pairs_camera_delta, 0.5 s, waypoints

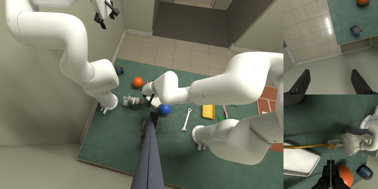R 24 -2 752, -40 26 88, -89 -35 -31, 2. L -214 -460 723, 8 36 93, -47 83 -28, 89. Camera 783, 0 -38 -92

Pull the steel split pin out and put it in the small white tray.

R: position x=+33 y=-4 z=+12 rotation rx=+1.1 ry=+6.2 rz=-1.8 grip=-2
